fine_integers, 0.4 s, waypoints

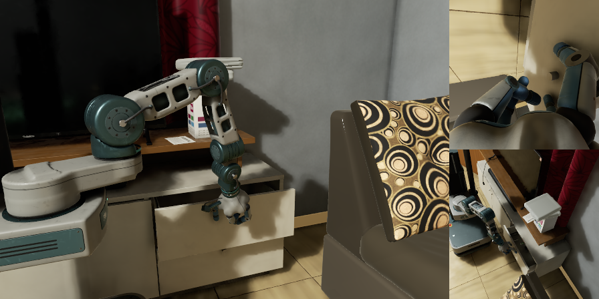R 589 265 115, 26 36 -89, 59 67 45, 33, tips 0 28 121, 82 0 158, 0 80 158, 0 0 150. Camera 230 -733 656, 29 92 -25, 95 -31 -2
58930,26480,11506,10318,27582,6719,3266,0,2836,12089,8238,0,15766,0,8001,15753,-34,0,15015

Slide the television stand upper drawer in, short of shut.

58829,27548,11598,10253,27609,6819,3966,0,2818,12121,9157,0,15494,0,8715,15572,-6,0,14996
